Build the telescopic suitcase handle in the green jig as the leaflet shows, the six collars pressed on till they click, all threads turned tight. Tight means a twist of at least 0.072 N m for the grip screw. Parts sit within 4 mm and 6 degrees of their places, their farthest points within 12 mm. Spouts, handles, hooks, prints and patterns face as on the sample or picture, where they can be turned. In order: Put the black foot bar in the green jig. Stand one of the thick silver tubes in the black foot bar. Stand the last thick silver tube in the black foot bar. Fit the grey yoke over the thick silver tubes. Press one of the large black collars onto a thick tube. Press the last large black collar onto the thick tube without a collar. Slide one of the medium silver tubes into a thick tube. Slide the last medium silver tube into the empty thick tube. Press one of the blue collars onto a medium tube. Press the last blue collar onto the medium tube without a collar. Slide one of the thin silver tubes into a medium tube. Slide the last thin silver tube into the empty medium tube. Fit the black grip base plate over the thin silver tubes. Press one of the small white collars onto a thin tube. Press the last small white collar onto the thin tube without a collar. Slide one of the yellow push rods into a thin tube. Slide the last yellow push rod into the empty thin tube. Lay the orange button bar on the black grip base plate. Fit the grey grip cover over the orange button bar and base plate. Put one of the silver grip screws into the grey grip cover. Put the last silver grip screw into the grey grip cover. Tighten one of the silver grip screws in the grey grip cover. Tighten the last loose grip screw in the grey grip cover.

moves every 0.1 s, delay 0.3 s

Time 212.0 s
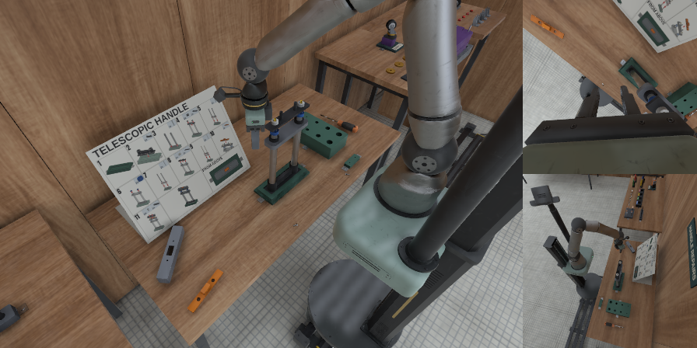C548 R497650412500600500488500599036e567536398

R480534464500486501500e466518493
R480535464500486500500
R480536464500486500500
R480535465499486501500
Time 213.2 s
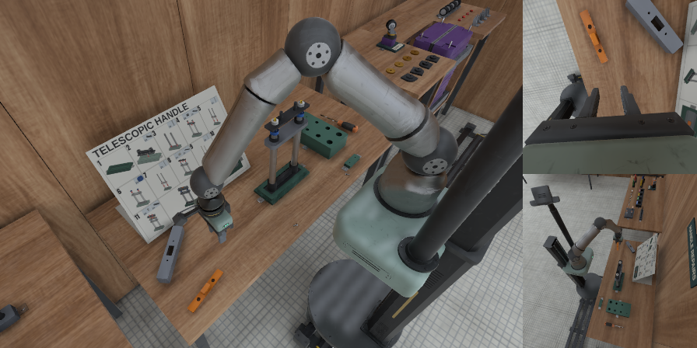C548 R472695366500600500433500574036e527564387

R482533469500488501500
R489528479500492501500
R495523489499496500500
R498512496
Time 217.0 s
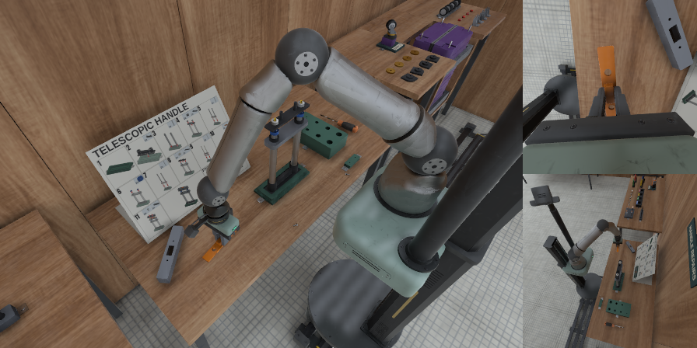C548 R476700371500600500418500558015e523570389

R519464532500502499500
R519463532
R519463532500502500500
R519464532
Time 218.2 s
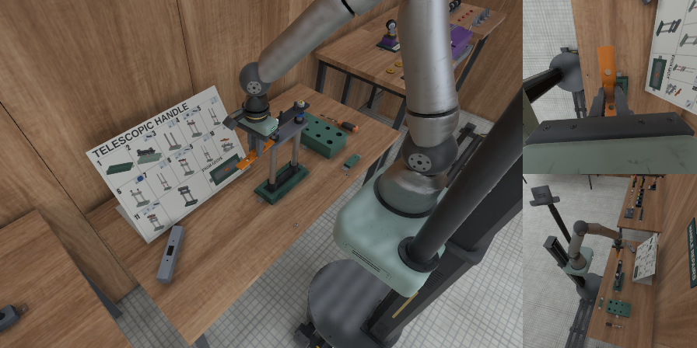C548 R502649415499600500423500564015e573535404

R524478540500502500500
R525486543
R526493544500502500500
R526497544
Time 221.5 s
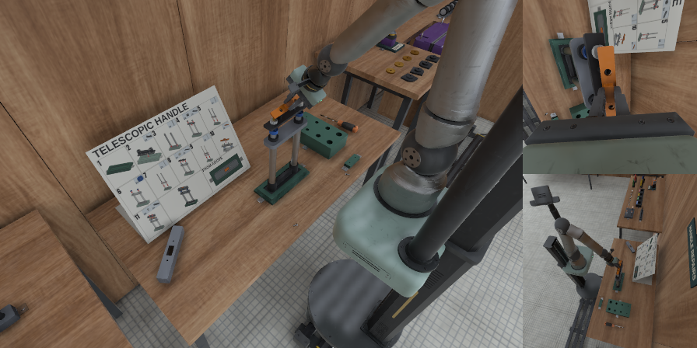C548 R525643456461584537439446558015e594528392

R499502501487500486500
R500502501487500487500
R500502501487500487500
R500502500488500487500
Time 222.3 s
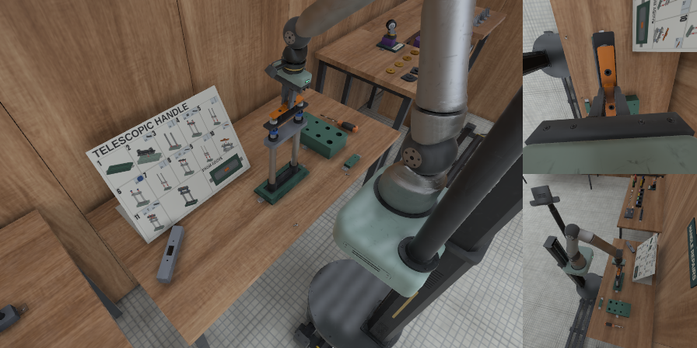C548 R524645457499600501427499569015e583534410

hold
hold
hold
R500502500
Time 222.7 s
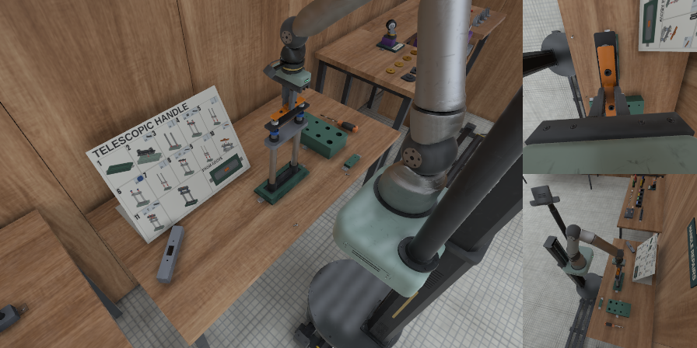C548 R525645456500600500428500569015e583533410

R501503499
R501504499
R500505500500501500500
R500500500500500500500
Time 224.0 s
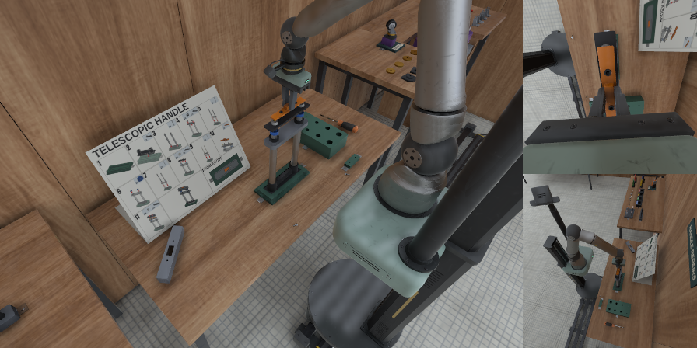C548 R525645456499600500427499569015e583533410

hold
hold
R500493500
R500486500
R500479500
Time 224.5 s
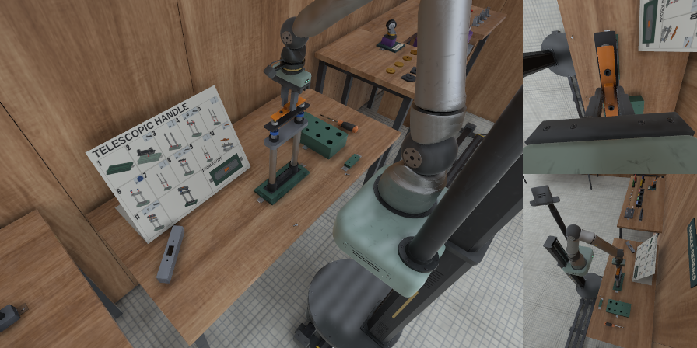C548 R525645456499600500427499569024e583533410

R500477500
R500479500
R500484500
R500492500
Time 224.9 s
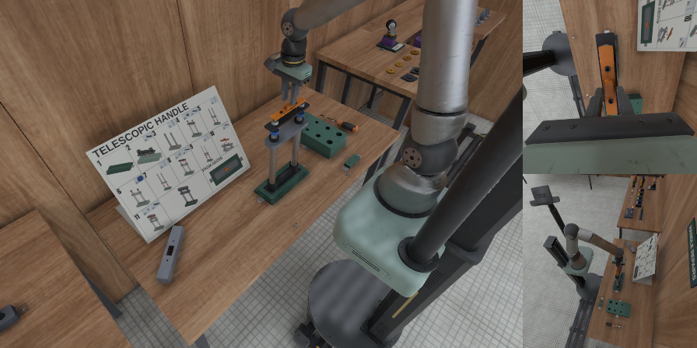C548 R525637456499600500427499569024e585532406

R500498500
hold
hold
hold
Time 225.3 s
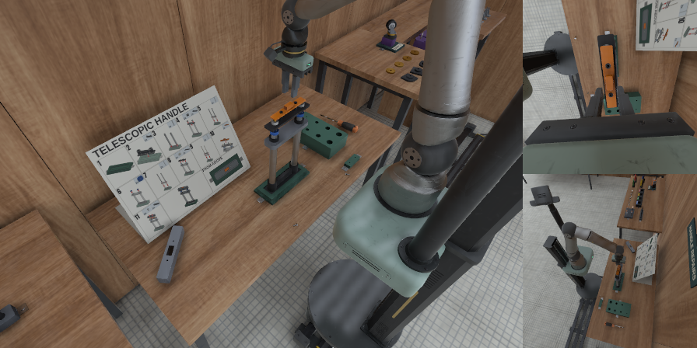C548 R525633456499600500427499569024e587531404

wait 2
Re501505499
Re502508497
R500499500e502508496
Re502508496
R500499500e502511496
Re502513495
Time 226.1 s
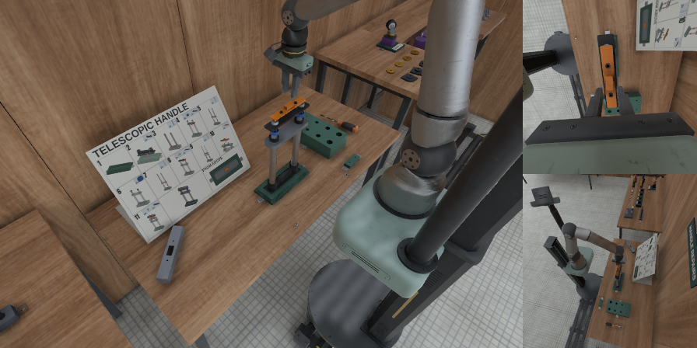C548 R525633456500600500428499569024e587533403

Re503514495
Re503515495
Re502516495
Re502517495
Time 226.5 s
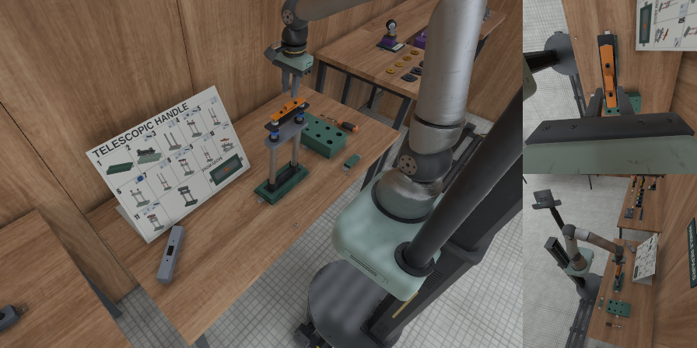C548 R525633456499600500427499569024e588537401

Re503518495
Re503519495
Re502519496
Re502519496
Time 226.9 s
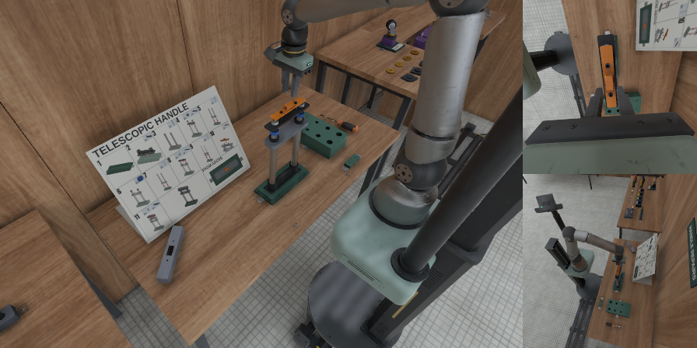C548 R525633456499600500428499569024e590546398

Re502519496
Re501520497
Re501520498
Re501520498
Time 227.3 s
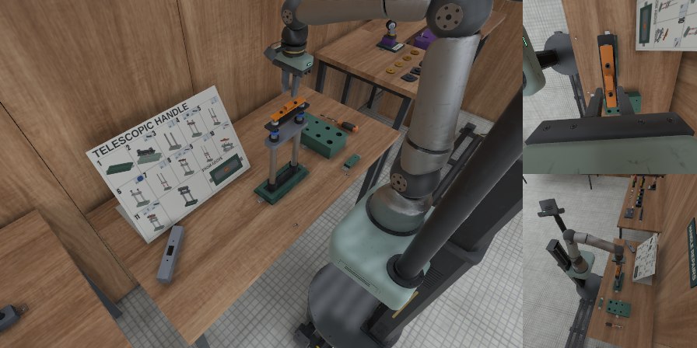C548 R525633456499600500427499569024e591552397

Re500520498
R500500500e500520499
Re501520500
Re500520500
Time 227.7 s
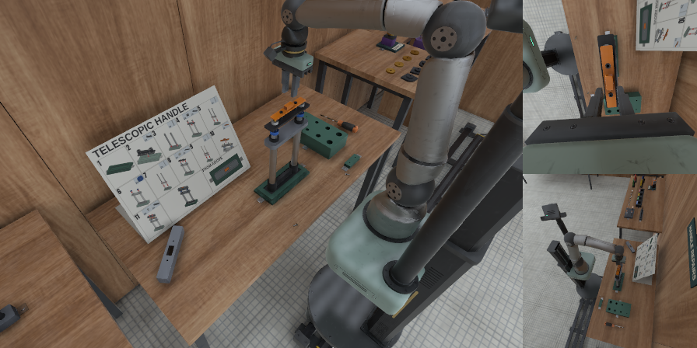C548 R525633456499600500428499569024e592561395

Re500520499
Re499520500
Re499520501
Re499520502
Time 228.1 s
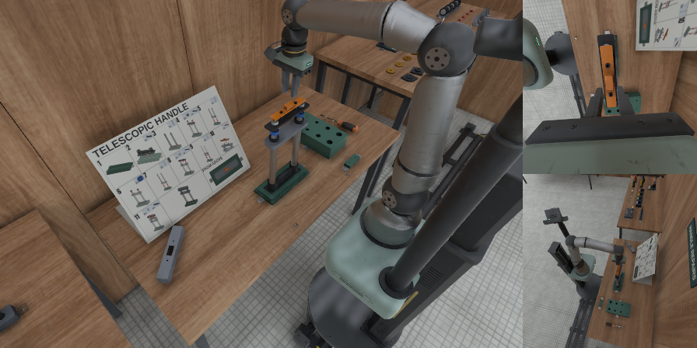C548 R525633456499600500428499569024e592572394

R500501500e498521502
Re498520502
Re498516502
Re498512502
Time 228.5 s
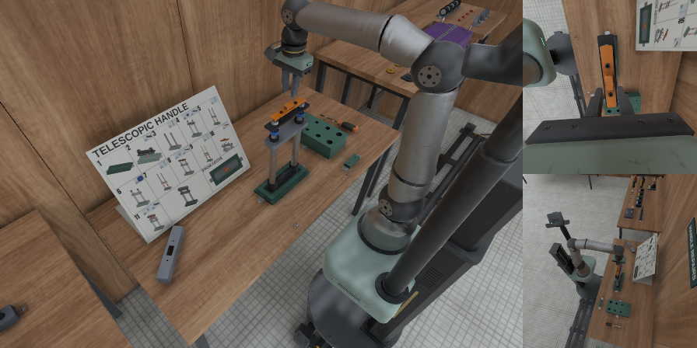C548 R525633456499600500427499569024e592579394

R500501500e499510502
Re499508502
hold
Re499505501
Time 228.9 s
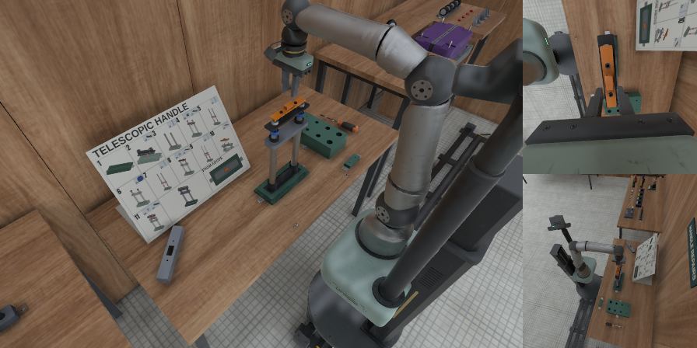C548 R525633456499600500428499569024e592586395

hold
hold
hold
R500501500
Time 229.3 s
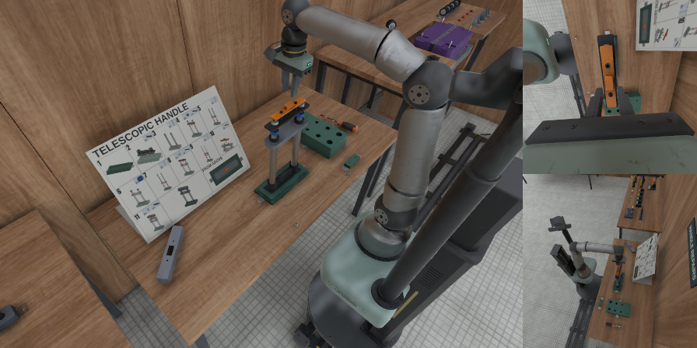C548 R525633456499600500428499569024e592589395

hold
hold
R492504493500499500533
R482507484500497499500
R471511476500495499500
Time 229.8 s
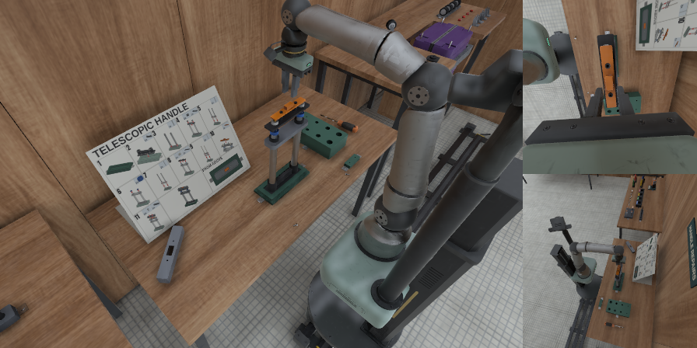C548 R525633456499600500428499569024e592589395

R464513471499494500500
R460515467499493500500
R459515466500493500500
R459515466500493501500
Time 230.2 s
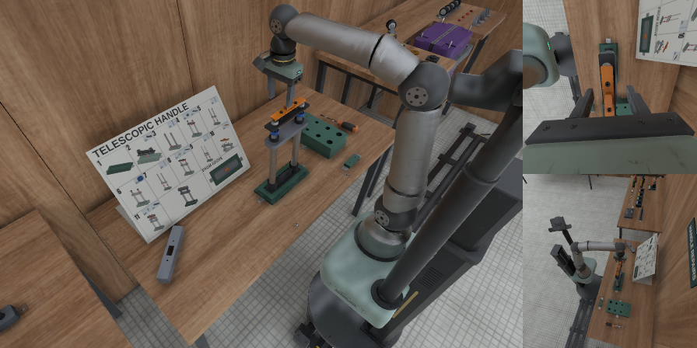C548 R516636448500600500424500565057e590589396

R459515466500493501500
R460516466500493500500
R460518467500493500500
R461521468500493500500
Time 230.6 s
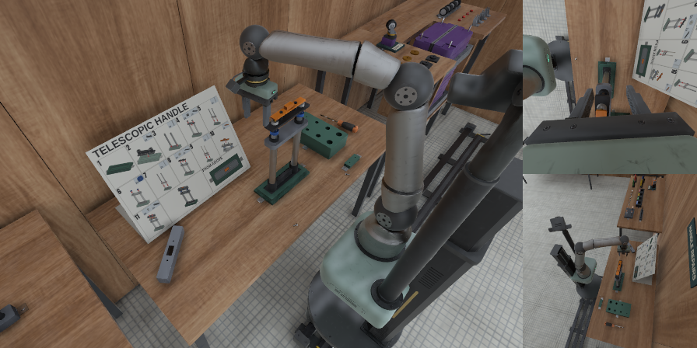C548 R498643433500600500417500556057e583591399

R462525468500493501500
R464529470499493501500
R466531471499493500500
R468534473500493500500
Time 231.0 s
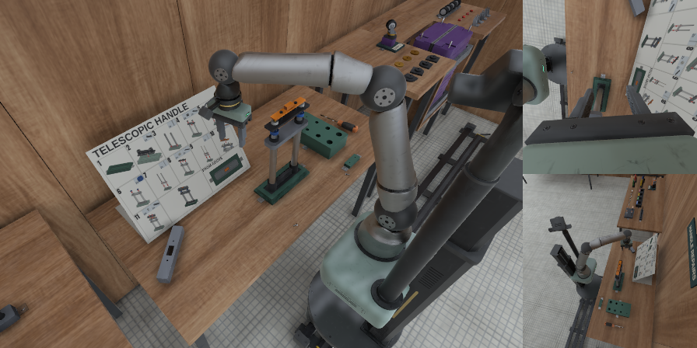C548 R481651418501600500412501547057e571595403

R469537473500493501500
R470538475500493501500
R470539475500493500500
R470539475500493500500
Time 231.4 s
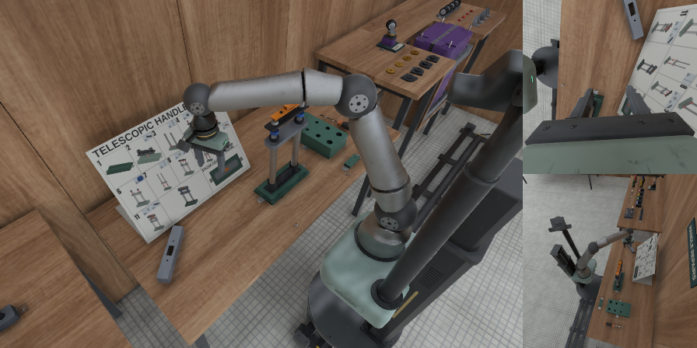C548 R466666406501600500407501537057e558601405

R470539475500493500500
R471538475500493501500
R471538475500493501500
R470539475500493501500
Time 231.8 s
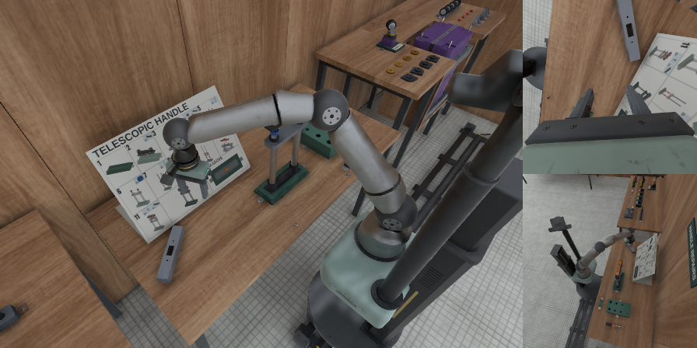C548 R453683394501600500404501527057e543611405

R470540475500493500500
R471538476500493500500
R474536478500494500500
R482531485500496501500
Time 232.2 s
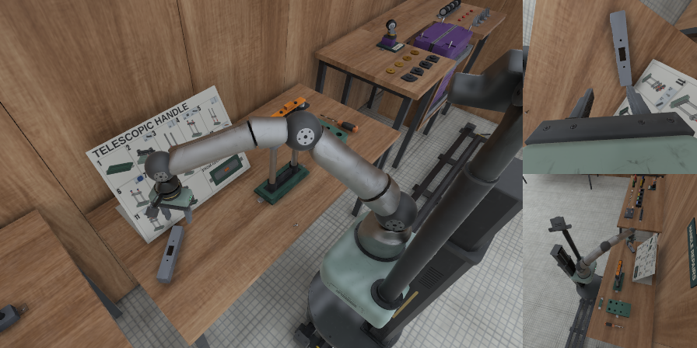C548 R440700383501600500401501517057e529624401

R491524493500498501500
R497513498
hold
hold
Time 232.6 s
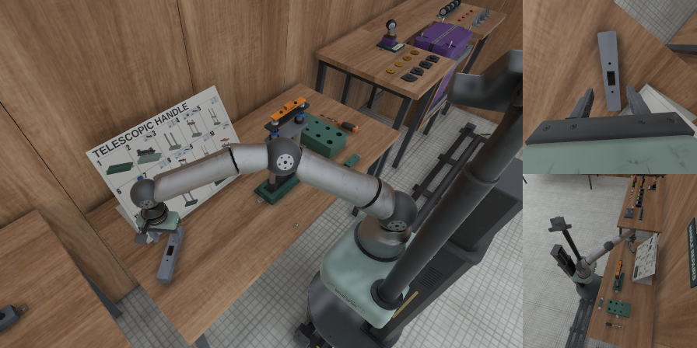C548 R430716375501600500400501509057e517641394

hold
hold
R500509500
R500519500
R500524500
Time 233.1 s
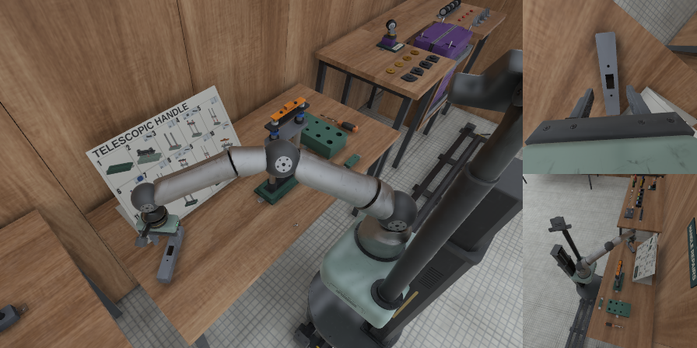C548 R430717375501600500400501509057e517641394

R501523500
R501522500500499500500
R500518500
R500516500
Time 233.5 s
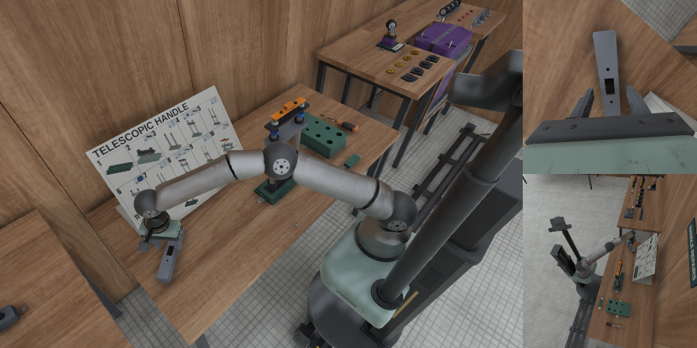C548 R430725375501600500400501509057e516643394

R500514500
R500509500
hold
hold
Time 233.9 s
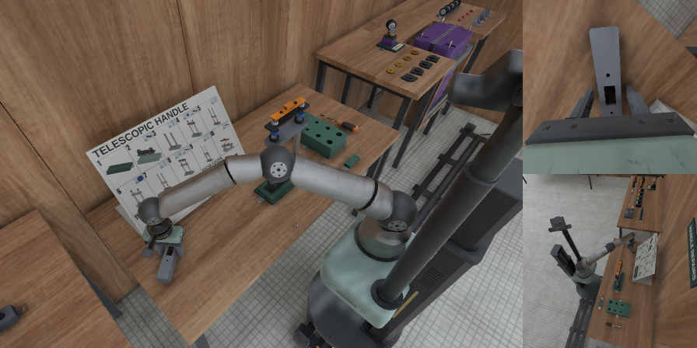C548 R430734375501600500400501508057e514647394

hold
R500499500500500500460
R500500500500500500460
R500500500500500500460
R500500500500500500490
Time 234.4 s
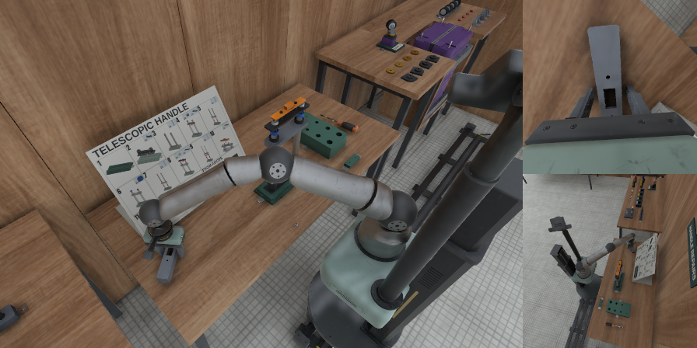C548 R430734375501600500400501508057e514648394

R500500500500500500490
R500500500500500500490
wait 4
R500490500
R502478502500501500500
R510470512500503500500
R519468523500505500500
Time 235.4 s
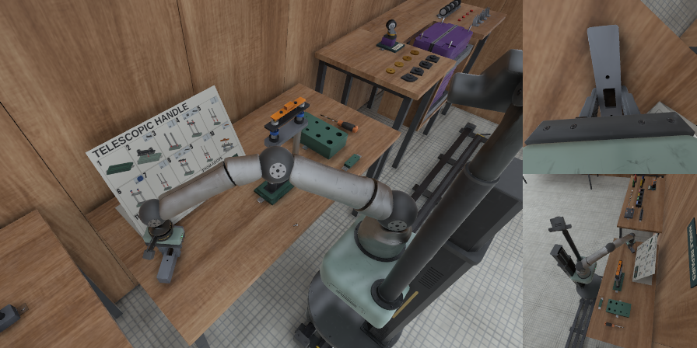C548 R430734375501600500400501508035e514647394

R523466529500506500500
R525466530500506500500
R525466531500506499500
R525466531500506499500
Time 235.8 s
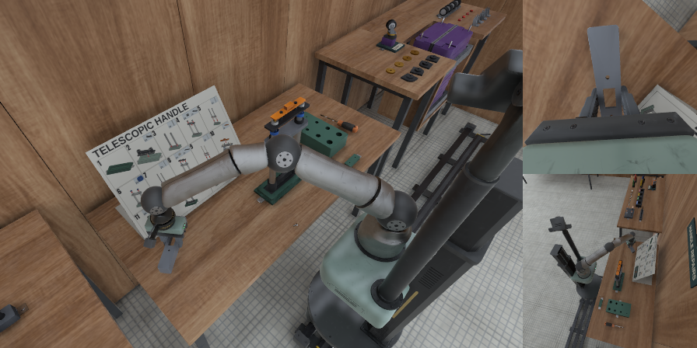C548 R434723380500600500401500512035e519638398

R525467531500506500500
R526466531500506500500
R526466531500506499500
R525467531500506499500
